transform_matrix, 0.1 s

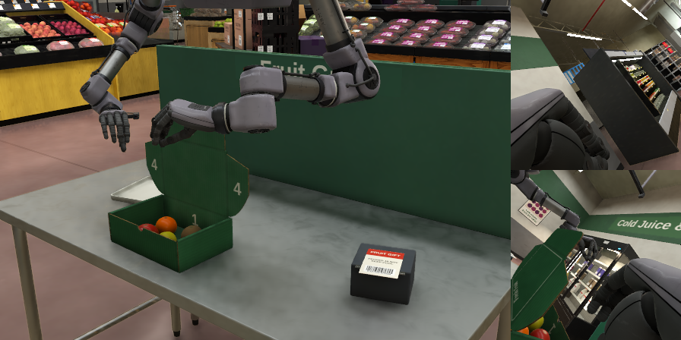R 178 -280 1005, 35 61 -72, 33 63 70, 32, tips 15 23 124, 23 70 125, 5 70 125, -13 70 122, -33 71 109. L 355 107 1116, 34 -63 -70, -37 59 -71, 0, tips 13 -40 124, 21 -49 125, 5 -51 124, -11 -51 122, -29 -52 109. Base. Camera 1109 1032 1423, -72 -63 -31, -66 76 -2
right matrix: -0.877 0.331 0.348 0.178 0.480 0.634 0.605 -0.280 -0.020 0.698 -0.716 1.005; gripper: 0.032; thumb: 0.015 0.023 0.124; index: 0.023 0.070 0.125; middle: 0.005 0.070 0.125; ring: -0.013 0.070 0.122; little: -0.033 0.071 0.109
left matrix: -0.864 -0.375 0.336 0.355 -0.502 0.595 -0.628 0.107 0.035 -0.711 -0.702 1.116; gripper: 0.000; thumb: 0.013 -0.040 0.124; index: 0.021 -0.049 0.125; middle: 0.005 -0.051 0.124; ring: -0.011 -0.051 0.122; little: -0.029 -0.052 0.109
base: 0.000 0.000 0.000

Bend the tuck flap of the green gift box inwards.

right matrix: -0.855 0.349 0.385 0.154 0.519 0.590 0.619 -0.257 -0.011 0.728 -0.685 1.003; gripper: 0.031; thumb: 0.015 0.024 0.125; index: 0.022 0.070 0.125
left matrix: -0.819 -0.369 0.440 0.304 -0.574 0.505 -0.645 0.083 0.016 -0.780 -0.625 1.128; thumb: 0.014 -0.043 0.123; index: 0.021 -0.051 0.125; middle: 0.005 -0.051 0.125; ring: -0.012 -0.050 0.122
